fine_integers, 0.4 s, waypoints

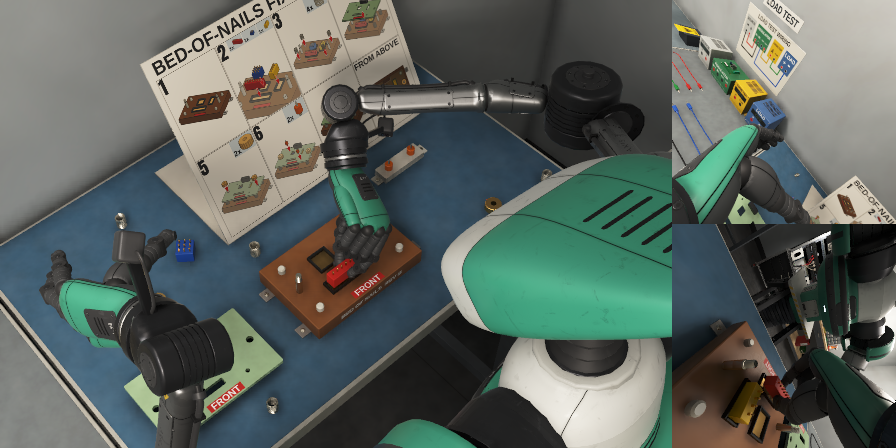R 423 -60 56, -1 56 -83, -100 7 6, 2, tips 15 36 124, 16 61 125, 7 45 62, -10 42 56, -22 42 51. L 466 246 359, 63 -67 -40, -64 -74 22, 96, tips 15 12 123, 21 -106 124, 4 -106 125, -13 -107 122, -28 -104 102. Camera -102 498 1156, 42 -43 -80, -73 -68 -1
42315,-5977,5615,-18109,19810,6175,197,1528,3604,12386,1555,6071,12489,672,4531,6228,-1004,4249,5616,-2171,4158,5129,46642,24587,35874,21583,-6315,12632,9600,1506,1199,12309,2110,-10566,12423,397,-10620,12530,-1255,-10690,12154,-2812,-10440,10221

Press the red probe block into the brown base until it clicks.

42369,-5945,4912,-18101,19812,6169,0,1822,6147,11287,2042,3454,11306,670,4533,6221,-955,4129,5710,-2132,4157,5129,46652,24581,35840,21580,-6319,12636,9600,1503,1195,12310,2112,-10562,12425,397,-10616,12531,-1257,-10692,12153,-2814,-10438,10222
